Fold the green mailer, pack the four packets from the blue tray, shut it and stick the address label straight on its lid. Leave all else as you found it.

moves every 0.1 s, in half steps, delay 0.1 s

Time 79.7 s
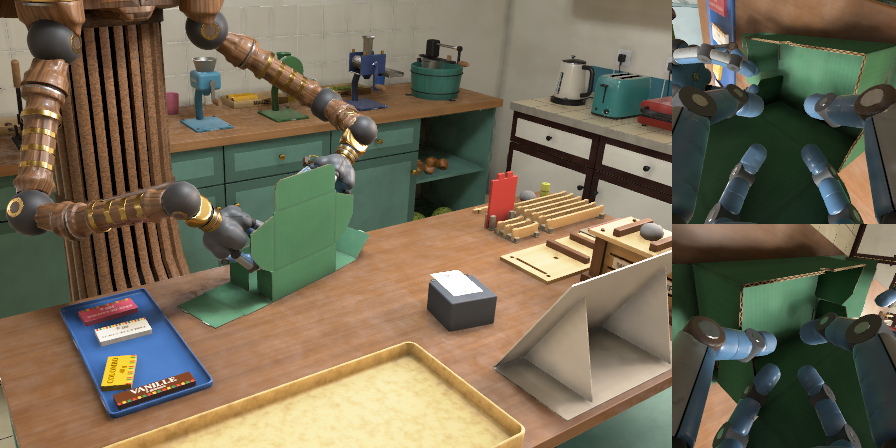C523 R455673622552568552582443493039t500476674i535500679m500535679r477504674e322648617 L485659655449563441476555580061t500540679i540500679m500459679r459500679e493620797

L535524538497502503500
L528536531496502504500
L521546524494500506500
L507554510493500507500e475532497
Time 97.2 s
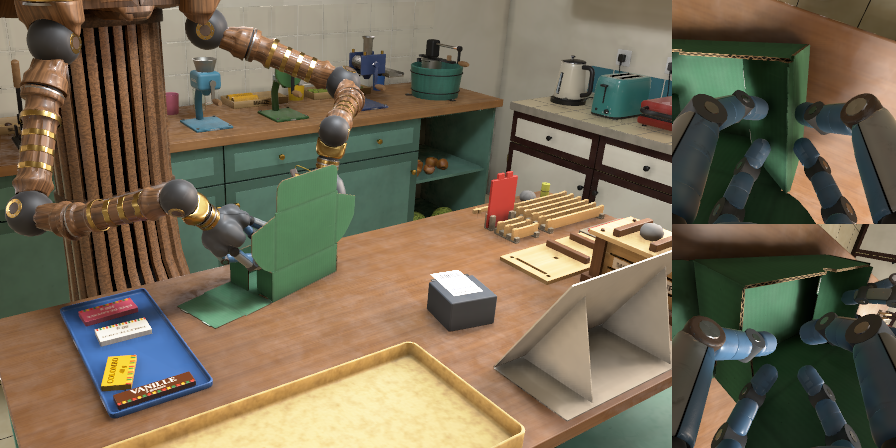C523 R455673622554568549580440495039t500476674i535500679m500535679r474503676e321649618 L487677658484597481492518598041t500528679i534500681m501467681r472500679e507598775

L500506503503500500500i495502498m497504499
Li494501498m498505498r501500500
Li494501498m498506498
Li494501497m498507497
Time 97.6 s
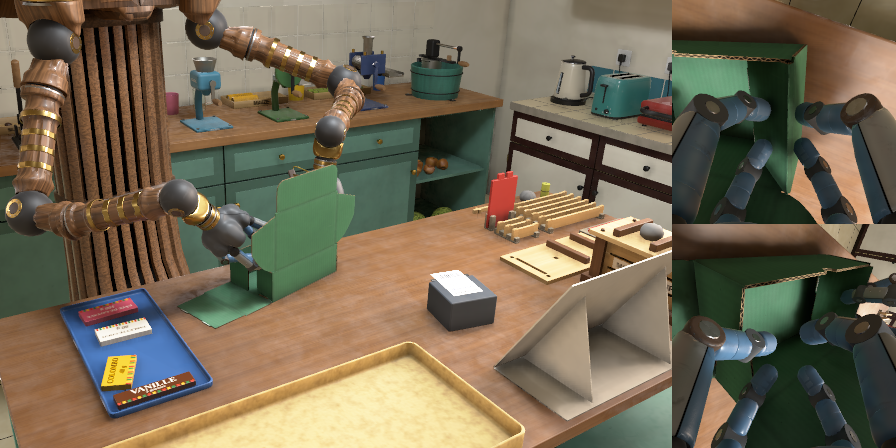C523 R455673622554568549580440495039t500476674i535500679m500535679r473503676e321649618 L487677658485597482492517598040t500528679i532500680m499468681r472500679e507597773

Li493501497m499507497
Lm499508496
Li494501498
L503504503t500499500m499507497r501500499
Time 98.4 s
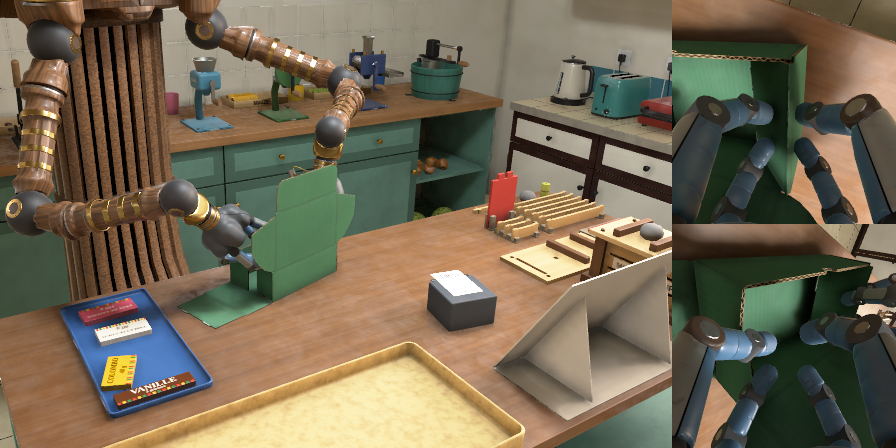C523 R455673622554568549580440495039t500476674i535500679m500535679r473503676e321649618 L487677658485597483492516598036t500528679i528500679m500472678r472500679e507597773

L500512500507500493500i495501498
L499520499514500489500t500500499
L497522497517500486500
L497524497520500483500
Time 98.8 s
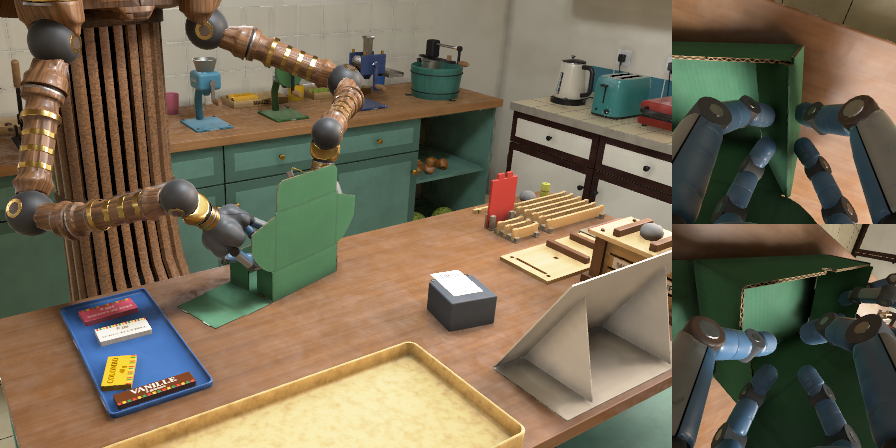C523 R455673622554568549580440495039t500476674i535500679m500535679r473503676e321649618 L487679658490599489493511599033t500528679i525500678m500475677r472500678e508595767

L497524497521500482500i499501499m498501500r500499500
L499524499520500483500i500502500m498500501r500499501
L500522500516500487500i501502501
L500518500513500490500i501503501m497500501e494492460
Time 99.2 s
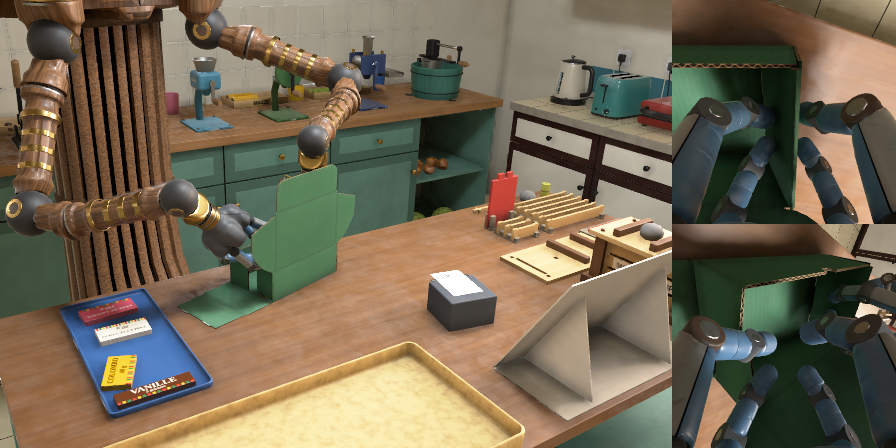C523 R455673622554568549580440495039t500476674i535500679m500535679r473503676e321649618 L487683657501600501494499600034t500529679i525499677m501475678r472501679e507592757

L500512503t500498499m497500500e497494475
L501510504i501503500r502498499
Lm496500500
Lt500497499i501504500m496500500
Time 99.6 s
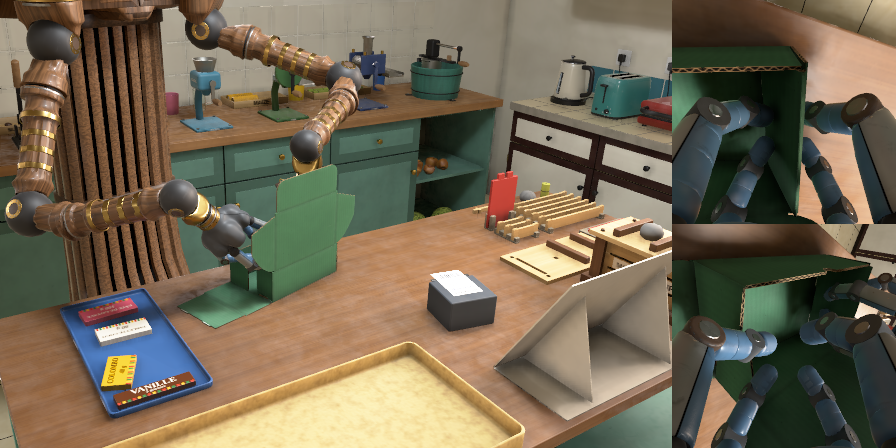C523 R455673622554568549580440495039t500477674i535500679m500535679r473503676e321649618 L487684657506600506494495600035t500529679i526499678m501474679r471501680e507591752

Lt500494498i494503498m497507497r509498496
Lt500484492i478501489m498522488r524499487
L501508504t500475485i465501478m499536477r537499476
L501508504t500472483i462502474m499539473r540499473
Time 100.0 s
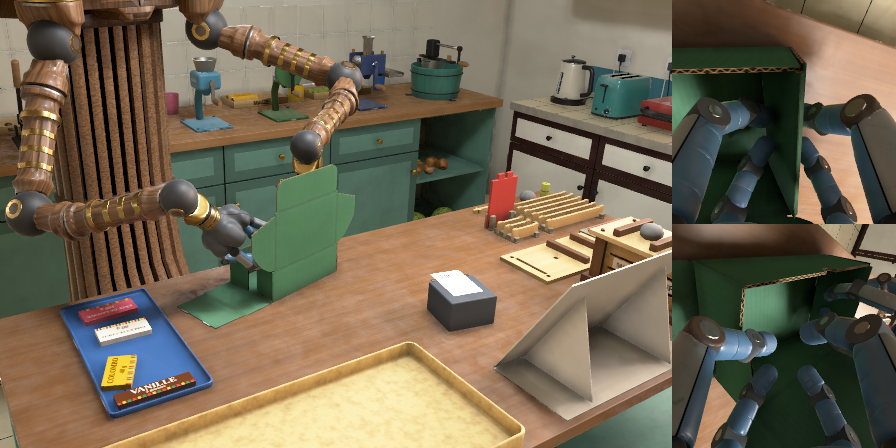C523 R455673622554568549580440495039t500477674i535500679m500535679r473503676e321649618 L487685658506600506494495600023t500524677i519496675m504481675r478503676e507591752

L503504503t500475484i472506480m495530479r534497476
L501502501t500478486i477507484m494525483r528494481
Li476507483r523492484
Lm494524483r522491486
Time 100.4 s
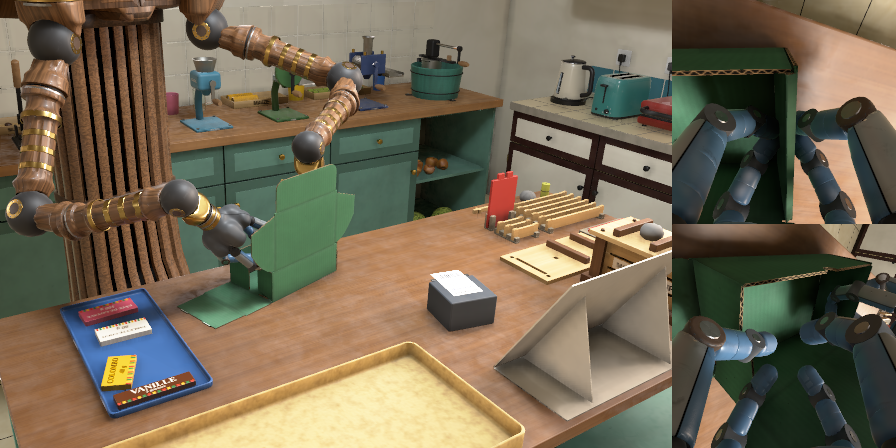C523 R456673622554568549580440495039t500477674i535500679m500535679r474503676e321649618 L488685658505600506494495600012t500518674i514496672m504486672r487506671e507591753

Li477508484
L500502500r522490485
hold
Li477509483m493524483r521489485
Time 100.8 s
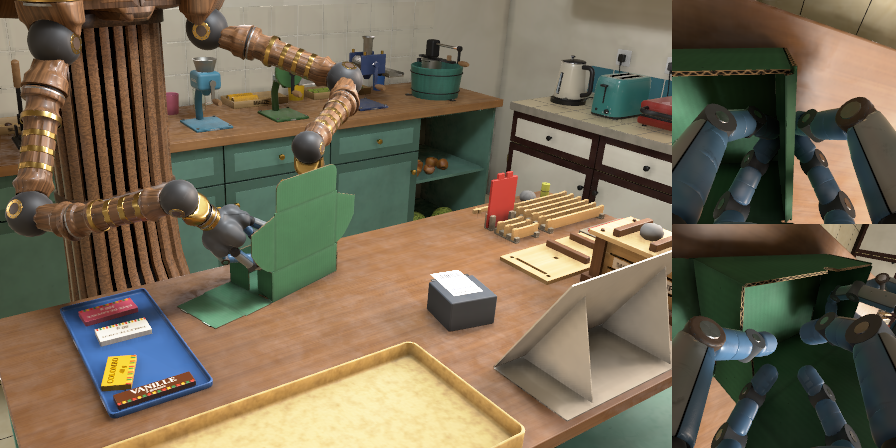C523 R456673622555568549579439495039t500477674i535500679m500535679r474503676e321649618 L488685659506600506494495600011t500518674i514497672m504487673r487505672e507591753

hold
Li477510483r521488485
hold
L499502499i477511483
L497506497506498497500
L497510497509498494500i477512483m492524483r521486486
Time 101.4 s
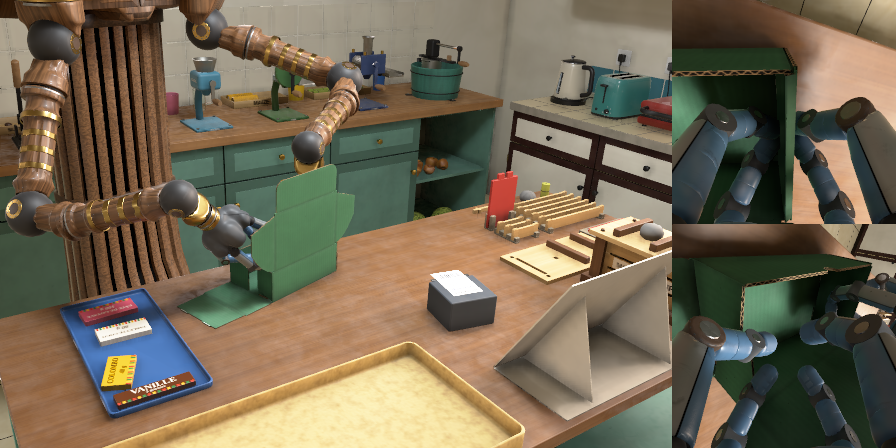C523 R456673622555568549579439495039t500477674i535500679m500535679r474503676e321649618 L488685659506600506494494600011t500518674i514497672m503487673r487505672e507591753

L497514497510500493500
L496518496511500492500
L496520496513500490500t500483488i476502482m497524481r524495482
L496524496513500490500
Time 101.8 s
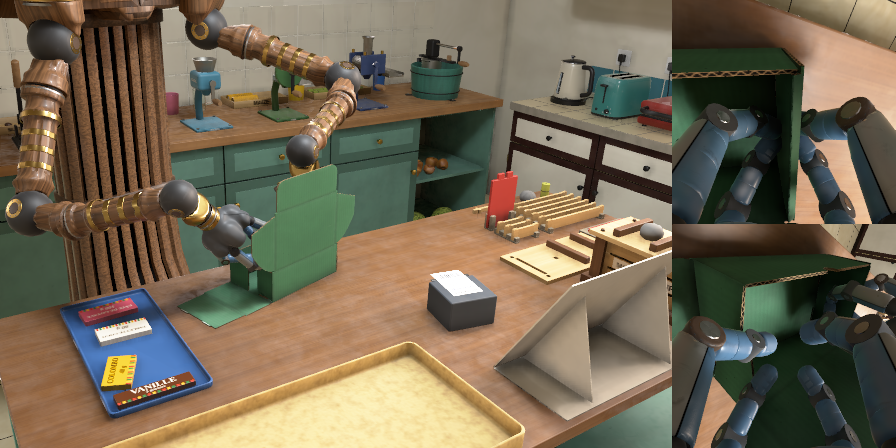C523 R456673622555568549579439496038t500477674i535500679m500535679r474503676e321649618 L488686658512598513493488599011t500518674i513498672m503488672r487506672e505590746

L497528497513500490500
L496530499511500492500
L497530500509498494500
hold
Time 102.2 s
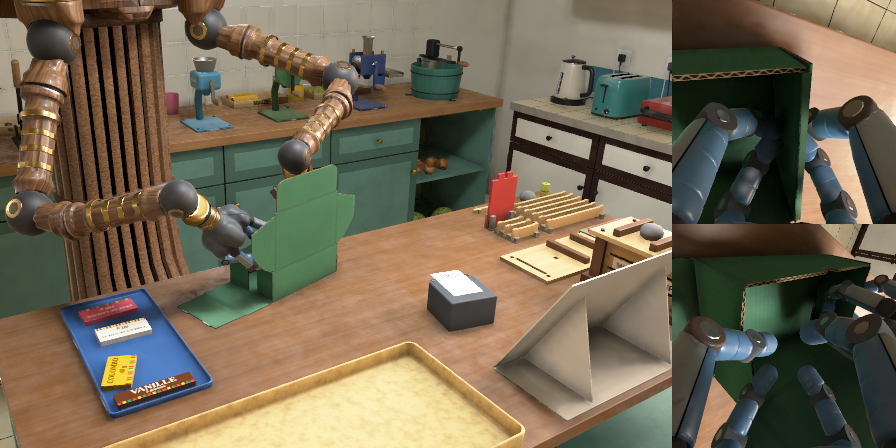C523 R455673622555568549579439496038t500477674i535500679m500535679r474503676e321649618 L488686658517597519492482598012t500520674i513498671m503489671r487508671e504589740

hold
R503512503t500486505i501500500m500501500r490497503
R504504504t500481505i507500500m500507500r485497503
R503494506t500476505i513500500m500512500r479497503
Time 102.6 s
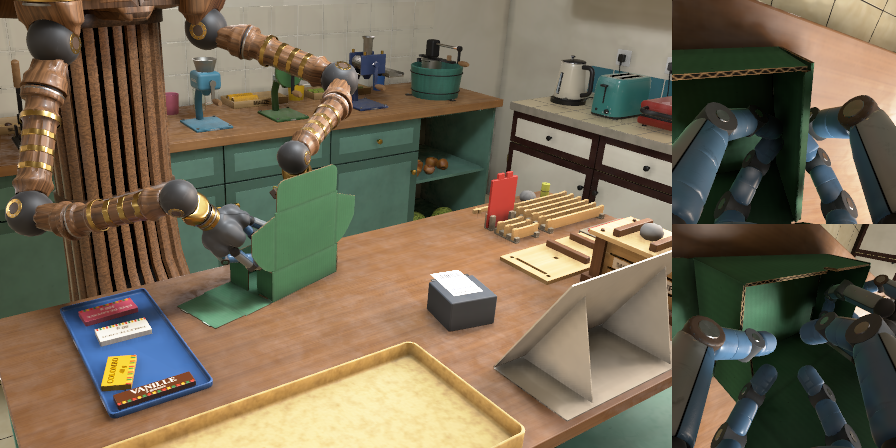C523 R456673622555568549579439496044t500473675i537500679m500537679r470502676e321649618 L488686658517596520492481598012t500520674i513499671m503489670r487509671e504589739

R501484507t500477504i513500500m500513500r480498503
R504476510t500479504r483498502 Lt500480488m497522484
R500470514500502497500t500484502r492499500e496496499
R470464524497514500500t500494501r498500500e467514524
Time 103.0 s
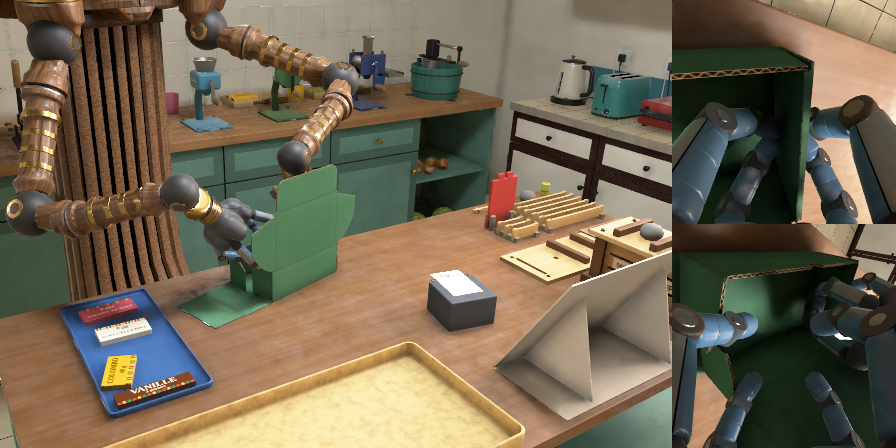C523 R457668623555567550579439495079t500450679i549500679m500549679r450500679e322648617 L488686658517596520492481598012t500521674i513499671m503489670r487509671e504589739

R438464537492526503500t500502500e443538559
R429472548489532506500e443550582 L496526501503500500500
R436482552489532506500r501500500e454548590 L496526501504500501500
R446494554491530506500t500502500e457534576 L496524501506498503500
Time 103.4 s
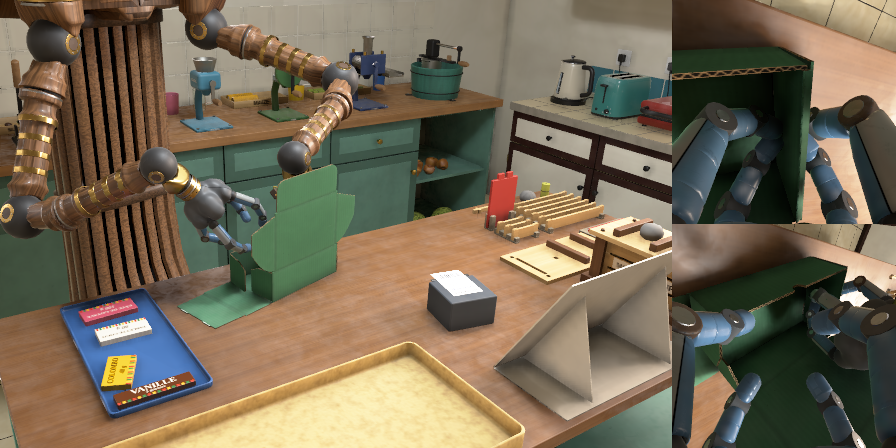C523 R445662630562571533578439484081t500449679i549500679m500550679r450500679e312655628 L488686658517596521493480598012t500521674i513499671m503489670r487509671e504589739

R453504555491526506500e445508535 L496522501506498503500
R457514559490526507500e436490507 L494522503506498503500
R459522566489528508500e442488504 L494520503506498503500
R466526571490528507500e463498517 L494518503507500501500
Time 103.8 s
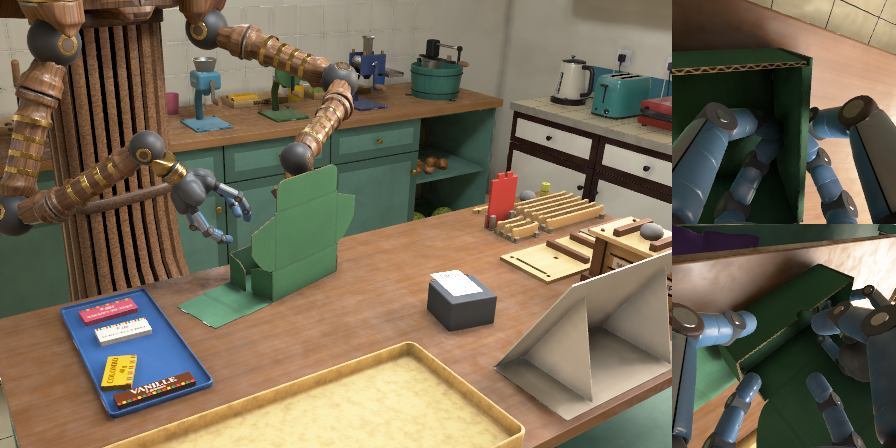C523 R435663642565575513575440471079t500451679i549500679m500550679r450500679e299659640 L488686658515596524493477597012t500521675i513499671m503489670r487509671e503589738

R480526568490530507500e490502507 L494518503508500503500
R494524565490532507500e521506501 L494516503507498504500
R505522565489532508500e548518517
R517522565490530507500e572526524
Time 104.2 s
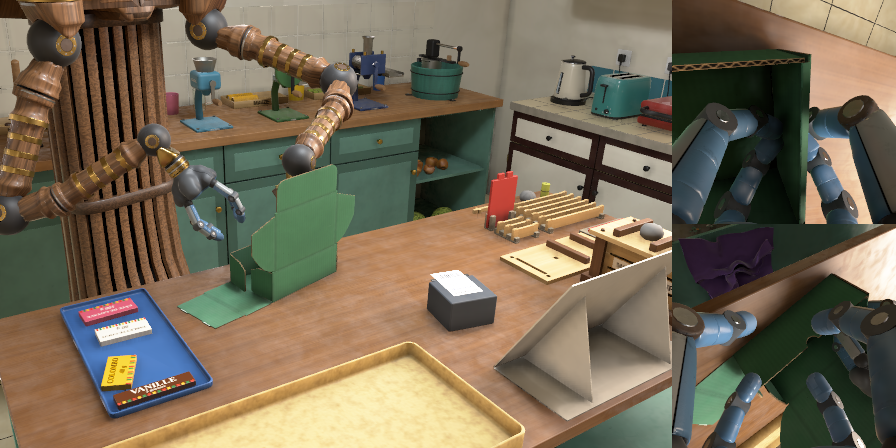C523 R432670657561578489568441457079t500451679i550500679m500550679r450500679e298660642 L488686658513596527494474596012t500521675i513498671m503489670r487510671e502589736

R527520567489530506500e585532543
R534520565489530506500
R541518564490528507500
R548518562491526506500
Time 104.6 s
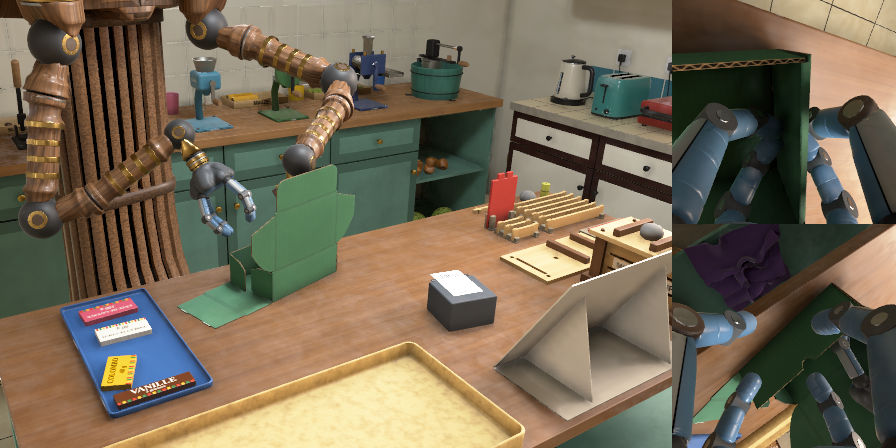C523 R437673669555579472561440449079t500451679i550500679m500550679r450500679e311665651 L488686658513596527494474596012t500521675i513498671m503489670r487510671e502589736

R552514555492522503500
R554512548492518503500
R554512540494514503500
R554510531494514503500e546496629
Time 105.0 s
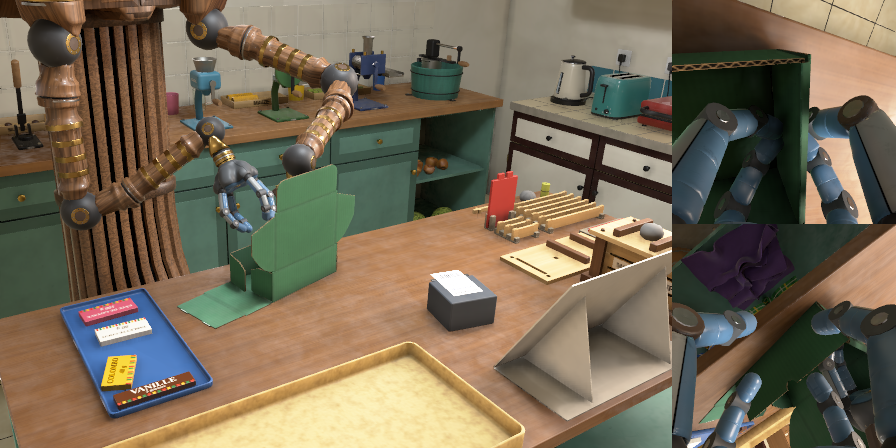C523 R449676680547579460554438443079t500451679i550500679m500550679r450500679e327671677 L488686658513596527494474596012t500521675i513498671m503489670r487510671e502589736

R555508519494514503500
R557508511496512501500
R554502489496510501500
R550500470497506500500
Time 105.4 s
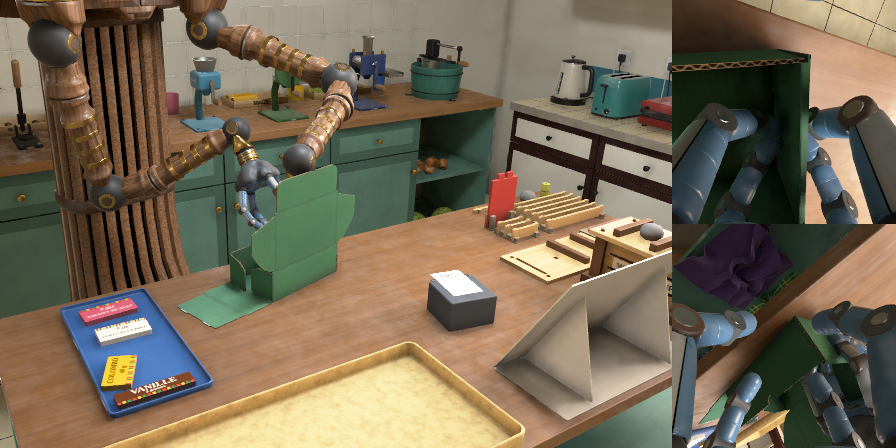C523 R461678684540578453550438440079t500451679i550500679m500550679r450500679e337668706 L488686658513596526494474596012t500521675i513498671m503489670r487510671e502589736

R540500466499502499500e538486533
R528500472e528492514
R516500482e516494507
Re504498501
